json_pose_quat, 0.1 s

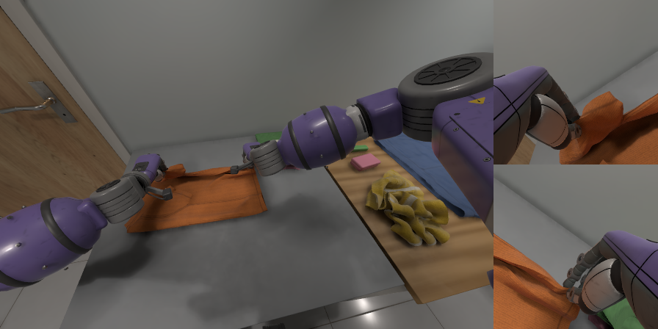R 574 -105 837, 19 0 -98, 98 -1 19, 0, tips 16 45 121, 25 55 125, 4 54 124, -13 50 122. L 573 184 862, 44 -1 -90, -90 0 -44, 0, tips 11 -45 122, 17 -57 125, 3 -56 125, -13 -49 121. Base. Head -11 47. Camera 174 -16 1282, 67 -14 -73, -20 -98 0
{"right": {"position": [0.574, -0.105, 0.837], "rotation": [0.068, 0.706, 0.702, 0.067], "gripper": 0.000, "thumb": [0.016, 0.045, 0.121], "index": [0.025, 0.055, 0.125], "middle": [0.004, 0.054, 0.124], "ring": [-0.013, 0.050, 0.122]}, "left": {"position": [0.573, 0.184, 0.862], "rotation": [0.156, -0.688, 0.691, -0.160], "gripper": 0.000, "thumb": [0.011, -0.045, 0.122], "index": [0.017, -0.057, 0.125], "middle": [0.003, -0.056, 0.125], "ring": [-0.013, -0.049, 0.121]}, "base": [0.000, 0.000, 0.000], "head": [-0.199, 0.821]}

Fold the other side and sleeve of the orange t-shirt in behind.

{"right": {"position": [0.572, -0.106, 0.838], "thumb": [0.019, 0.067, 0.110], "index": [0.020, 0.038, 0.117], "middle": [0.005, 0.046, 0.120]}, "left": {"position": [0.570, 0.184, 0.863], "thumb": [0.019, -0.069, 0.109], "index": [0.019, -0.037, 0.117], "middle": [0.005, -0.047, 0.121]}, "head": [-0.197, 0.821]}
